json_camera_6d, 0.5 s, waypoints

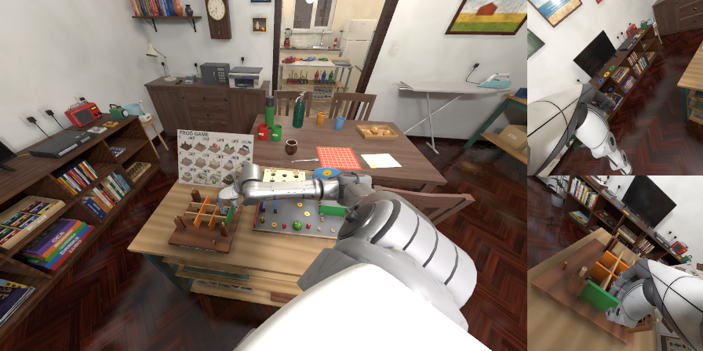R -148 157 771, 2 74 68, -99 -8 12, 21, tips 16 32 134, 26 69 135, 7 69 135, -11 43 71. L -512 262 47, 0 74 67, 84 36 -41, 104, tips 9 10 133, 25 -112 135, 6 -113 135, -11 -113 131. Base. Head -42 42. Camera 718, 0 -74 -67
{"right": {"position": [-0.148, 0.157, 0.771], "rotation": [-0.142, 0.670, -0.728, -0.990, -0.085, 0.115], "gripper": 0.021, "thumb": [0.016, 0.032, 0.134], "index": [0.026, 0.069, 0.135], "middle": [0.007, 0.069, 0.135], "ring": [-0.011, 0.043, 0.071]}, "left": {"position": [-0.512, 0.262, 0.047], "rotation": [0.546, -0.561, 0.622, 0.838, 0.364, -0.408], "gripper": 0.104, "thumb": [0.009, 0.010, 0.133], "index": [0.025, -0.112, 0.135], "middle": [0.006, -0.113, 0.135], "ring": [-0.011, -0.113, 0.131]}, "base": [0.000, 0.000, 0.000], "head": [-0.733, 0.734]}

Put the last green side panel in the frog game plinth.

{"right": {"position": [-0.086, 0.089, 0.755], "rotation": [-0.318, 0.644, -0.696, -0.948, -0.204, 0.245], "gripper": 0.021, "thumb": [0.015, 0.031, 0.134], "index": [0.026, 0.069, 0.135], "middle": [0.007, 0.069, 0.135], "ring": [-0.011, 0.043, 0.071]}, "left": {"position": [-0.512, 0.262, 0.047], "rotation": [0.546, -0.561, 0.622, 0.838, 0.364, -0.408], "gripper": 0.104, "thumb": [0.009, 0.010, 0.133], "index": [0.025, -0.112, 0.135], "middle": [0.006, -0.113, 0.135], "ring": [-0.011, -0.113, 0.131]}, "base": [0.000, 0.000, 0.000], "head": [-0.733, 0.734]}
